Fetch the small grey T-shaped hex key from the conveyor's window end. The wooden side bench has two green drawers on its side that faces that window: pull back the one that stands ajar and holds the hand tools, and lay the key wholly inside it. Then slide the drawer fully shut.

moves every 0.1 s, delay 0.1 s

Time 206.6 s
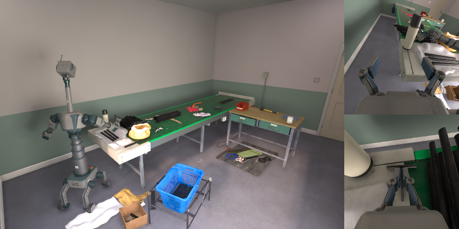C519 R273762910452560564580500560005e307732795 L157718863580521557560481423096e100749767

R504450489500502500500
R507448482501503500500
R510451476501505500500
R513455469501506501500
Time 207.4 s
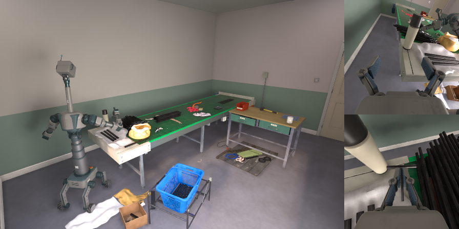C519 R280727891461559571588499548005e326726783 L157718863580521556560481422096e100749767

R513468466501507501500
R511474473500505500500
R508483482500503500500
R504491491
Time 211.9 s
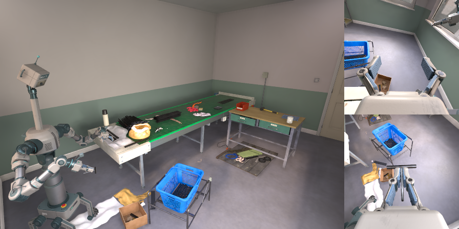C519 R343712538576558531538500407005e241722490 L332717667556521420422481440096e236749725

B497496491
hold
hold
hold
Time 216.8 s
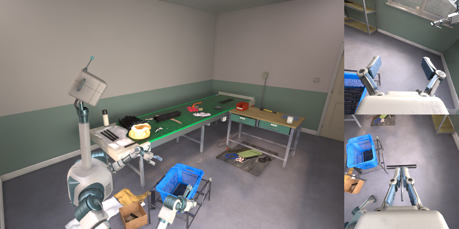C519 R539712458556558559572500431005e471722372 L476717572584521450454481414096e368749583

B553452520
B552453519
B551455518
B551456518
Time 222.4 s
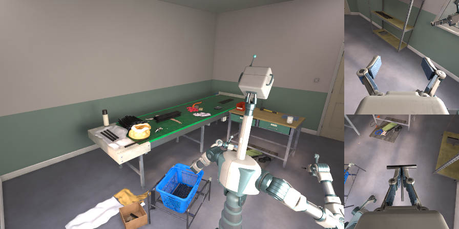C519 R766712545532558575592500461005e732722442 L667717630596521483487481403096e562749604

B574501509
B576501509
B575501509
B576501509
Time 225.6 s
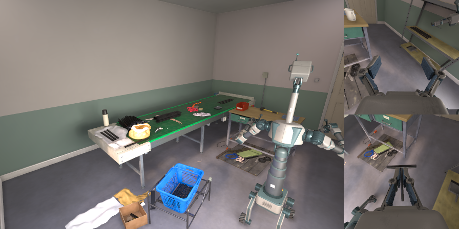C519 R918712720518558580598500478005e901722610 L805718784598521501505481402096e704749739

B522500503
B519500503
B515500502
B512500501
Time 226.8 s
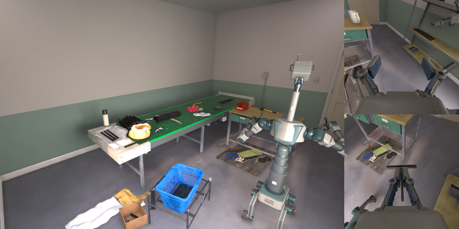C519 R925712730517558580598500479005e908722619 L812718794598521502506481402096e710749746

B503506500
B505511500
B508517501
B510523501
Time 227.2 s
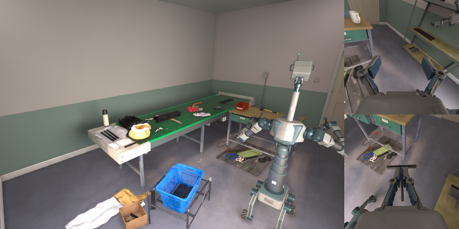C519 R925712733517557580598500479005e907722624 L811717796598522502506481402096e708749750

B512528501
B515533501
B517537501
B519541501
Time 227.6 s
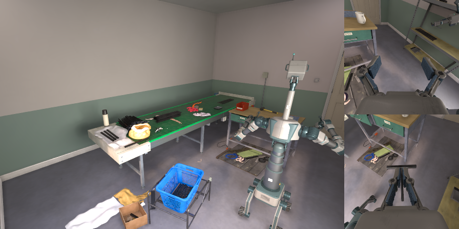C519 R918712747517558580598500480005e900722638 L804717810598521502507481402096e702749764

B521545501
B522549501
B523553502
B526557502
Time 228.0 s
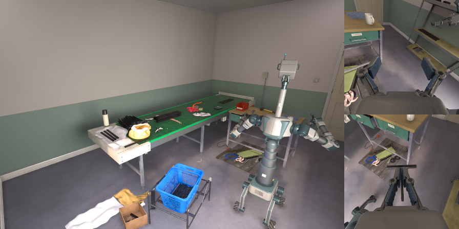C519 R909712768516558580598500480005e891722660 L795717830598521503507481402096e692749785

B527559502
B528562502
B528563502
B530565502
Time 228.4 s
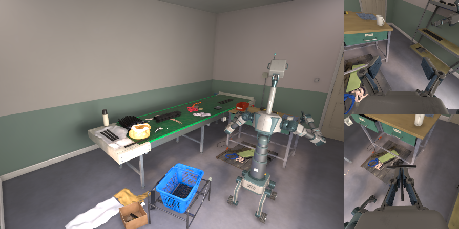C519 R896712795516558580598500481005e879722687 L782718857598521503507481402096e679749811

B530566502
B531568502
B530567502
B530567502
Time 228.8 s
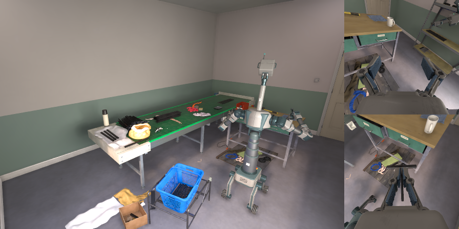C519 R883712825515558580598500481005e866722717 L768718886598521504508481402096e666749840

B530566502
B530565502
B529564502
B528562502
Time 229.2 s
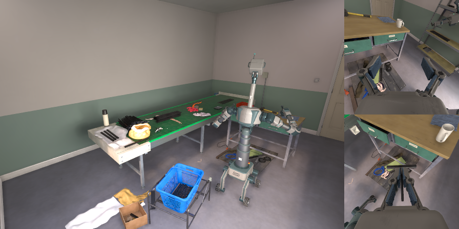C519 R869712854515558580598500482005e853722746 L754718915598521504509481402096e652749868

B527560502
B526557502
B524553502
B522550502
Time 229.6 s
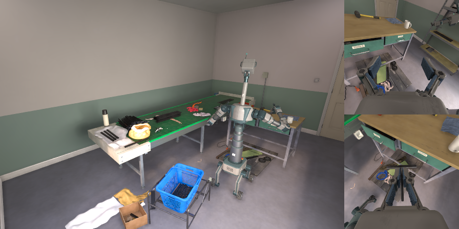C519 R856712881515558580598500482005e842722772 L741718941598521505509480402096e640749892

B520546501
B519542501
B518538501
B515533501
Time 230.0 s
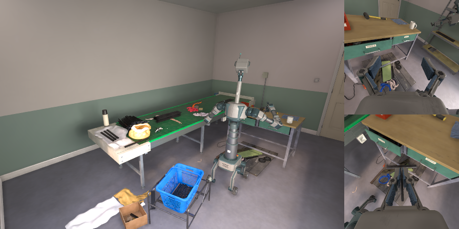C519 R846712901514558580599500483005e833722790 L731718960598521505509481402096e631749911

B513528501
B510523501
B508518501
B505513500
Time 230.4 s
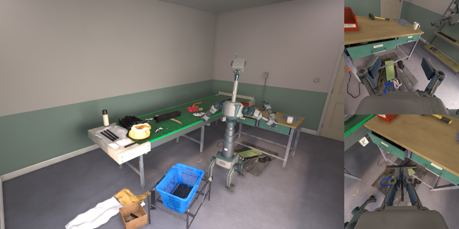C519 R841712913514558580599500483005e828722801 L725718972598521505510480402096e625749921

B503507500
hold
hold
hold
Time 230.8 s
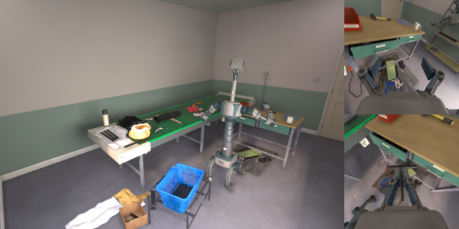C519 R839712915514558580599500483005e827722803 L724718974598521506510481402096e625749923

hold
hold
hold
hold
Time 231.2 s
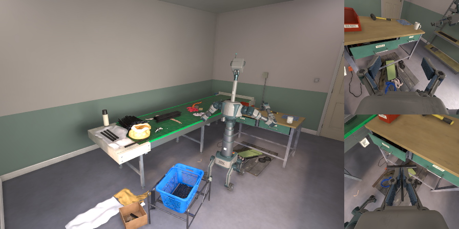C519 R840712915514558581599500483005e827722803 L724718974598521506510481402096e624749923

hold
hold
hold
L500499501501500500500
L504501508503499500500
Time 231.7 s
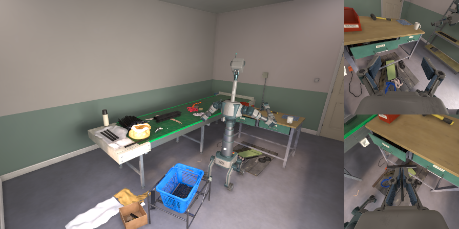C519 R840712915514558581599500483005e827722803 L724718974598521506510481402096e625749923

L509504517506498500500e516504507
L516508527510497501500e526506510
L523512534514497502500e534506513
L531514538517498504500e541504516
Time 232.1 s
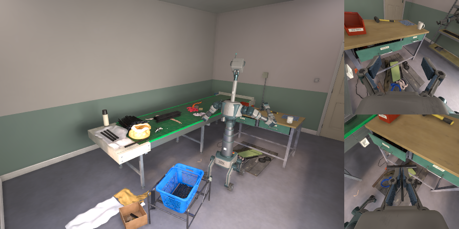C519 R840712915514558580599500483005e827722803 L729721984597521511513492401096e634751927

L540516540520498506500e548501519
L549516538523499509500e553496521
L556514533525502511500e557491522
L562510528527504513500e560484522
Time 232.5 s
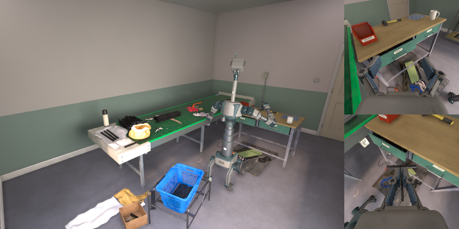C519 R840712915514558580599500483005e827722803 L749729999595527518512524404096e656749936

L565506522529506516500e561478520
L565500515531507517500e559473518
L561496510531509518500e554470515
L554491506530509518500e549468513
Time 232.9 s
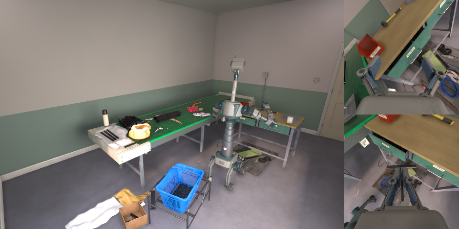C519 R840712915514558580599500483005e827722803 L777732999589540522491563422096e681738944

L545488503527509517500e542468509
L536487502523508514500e535470506
L525488501519506511500e527476503
L516490500514504508500e519483501
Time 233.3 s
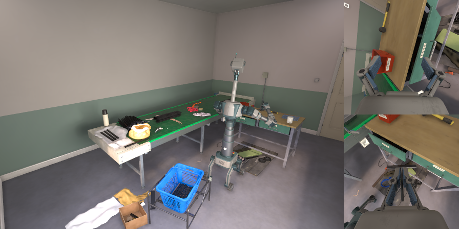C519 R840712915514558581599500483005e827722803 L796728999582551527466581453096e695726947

L507493500507502505500
L501497500
hold
hold
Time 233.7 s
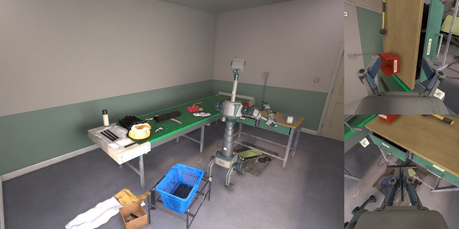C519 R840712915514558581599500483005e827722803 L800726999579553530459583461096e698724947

hold
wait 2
L496497499
hold
hold
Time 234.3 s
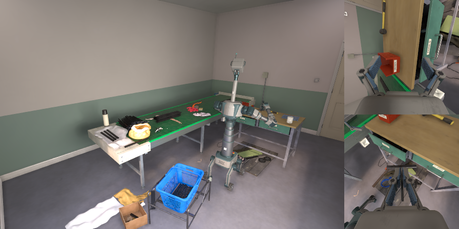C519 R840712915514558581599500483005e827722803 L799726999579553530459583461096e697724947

hold
R498499500 L499499500
R498503500e501504502 L499503500e498500505
R499508500e501509502 L498508499e493504509
R499513500e502514503 L498514500e493509510
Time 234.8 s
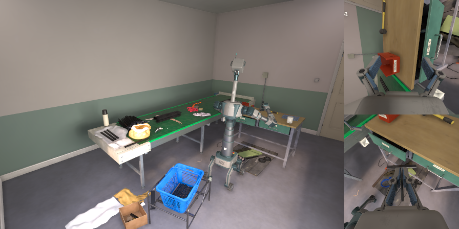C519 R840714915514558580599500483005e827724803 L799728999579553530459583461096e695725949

R499516500500500500500e502518503 L499517500e495514509
R499521500e502522502 L498522499e495518509
R499524500e502523501 L498525500e494519509
R498524500500500500500e502524501 L499526499e496519508
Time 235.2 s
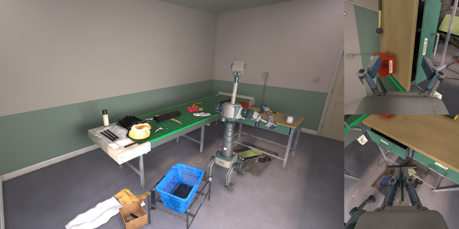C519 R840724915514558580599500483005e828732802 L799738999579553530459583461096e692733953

R498521500e502523503 L498522500e498519507
R499519500e503522503 L498519499e499519506
R499517499500500500500e503520503 L498517499500500500500e500518507
R499517499e503521503 L499519499e501519506
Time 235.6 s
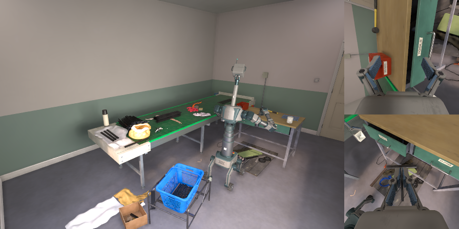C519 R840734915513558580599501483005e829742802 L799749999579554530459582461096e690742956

R499517500e503521504 L499518500e501519506
R499518500e503521504 L498518500e500520507
R499519500e503522503 L498519500499501500500e500520507
R498519499500500500500e503522504 L499519499e501521507
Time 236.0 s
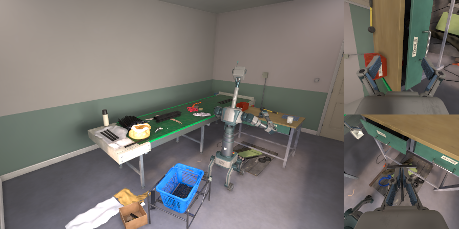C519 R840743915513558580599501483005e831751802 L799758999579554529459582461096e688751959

R499519499e504523504 L499520499500500500500e500522507
R499520500e504524504 L499521499e500523507
R499520500e504524504 L499520500e500523507
R499520500500500500500e504524504 L499520500e500523507
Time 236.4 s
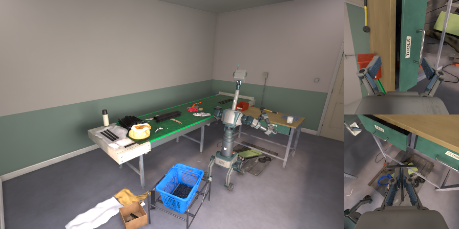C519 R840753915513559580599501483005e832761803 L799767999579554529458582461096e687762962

R499519499e504524504 L499519499e500523507
R498518499e504524504 L499518499e501523507
R499519500e504524504 L498519499e500523507
R499519500e504524504 L498520500e500523507
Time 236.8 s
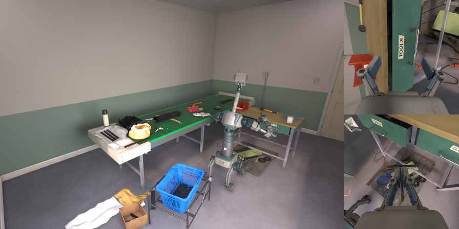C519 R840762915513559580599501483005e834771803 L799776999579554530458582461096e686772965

R499518499e504524504 L499519500e501522507
R499517499e504523504 L499516500e501521507
R498516499e504522504 L499515499e501521507
R498515500e504522504 L499514499e501521507
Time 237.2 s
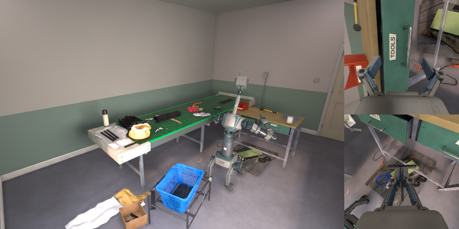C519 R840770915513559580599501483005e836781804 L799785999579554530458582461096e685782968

R499513500e505521505 L499513499e500520508
R499509499501500499500e506519506 L499508500501500499500e501517509
R499504499e504514505 L499503499e501510506
L499498499e501502503
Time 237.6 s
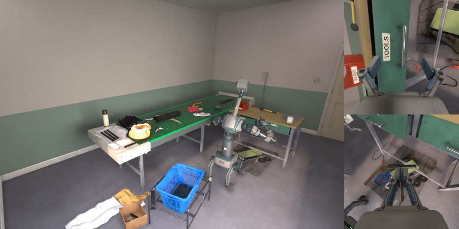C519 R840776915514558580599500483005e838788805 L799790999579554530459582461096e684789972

R498496499 Le501498501
L498500499
R499501500500500500500
hold
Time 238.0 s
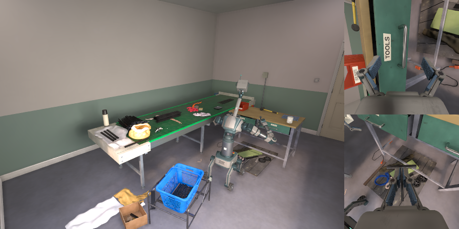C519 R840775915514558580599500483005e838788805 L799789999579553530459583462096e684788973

hold
Le508509493
L500499500e515520486
L500499499e520524482
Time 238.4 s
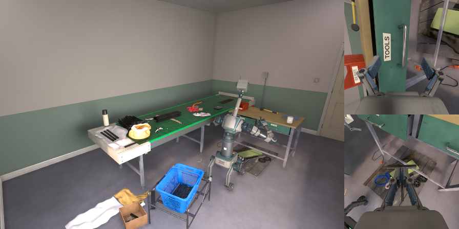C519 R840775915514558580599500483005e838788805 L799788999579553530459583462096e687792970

Le522524480
Le524522478
Le526519477
Le525515478
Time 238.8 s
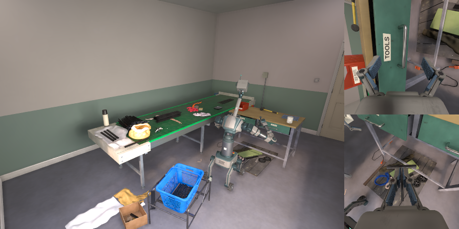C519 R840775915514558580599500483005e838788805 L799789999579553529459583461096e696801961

hold
hold
R499498500
hold
L499498500
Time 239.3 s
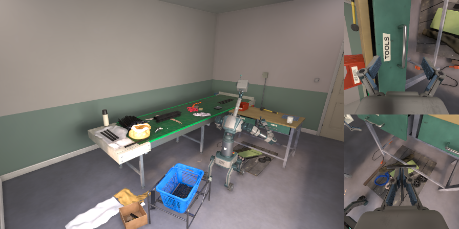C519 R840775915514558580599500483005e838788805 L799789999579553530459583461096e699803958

L500499500500501499460
L502503502499502498460
L505507503498504497460
L507508504498505497460
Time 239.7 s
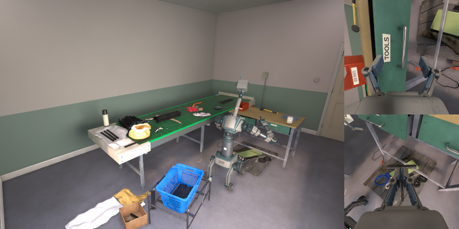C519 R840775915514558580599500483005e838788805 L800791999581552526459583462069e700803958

L507508504498505497465e507498499
L506508503497506498500e508497499
L508508503497505498496
L511509504498504498500
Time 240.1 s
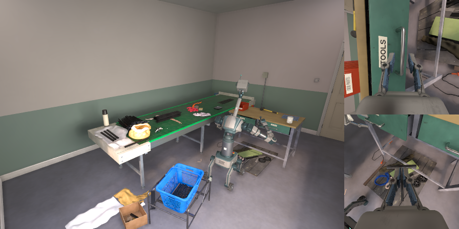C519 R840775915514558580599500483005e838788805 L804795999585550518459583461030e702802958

L513509504499503498500
L513508503
L511506501
L505502500
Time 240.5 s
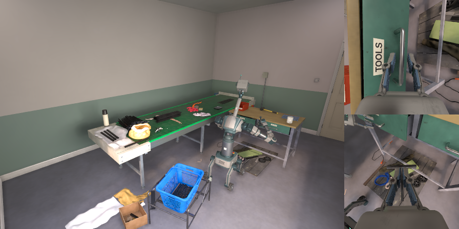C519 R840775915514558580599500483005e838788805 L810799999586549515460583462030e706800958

hold
hold
L499499500500500500470
hold
hold
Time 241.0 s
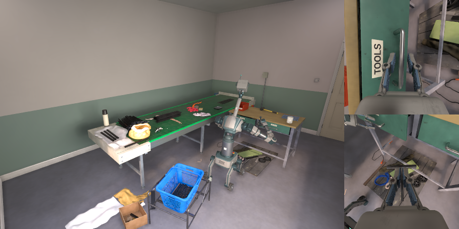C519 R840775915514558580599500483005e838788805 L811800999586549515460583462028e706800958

hold
hold
hold
R499497502 L496499497
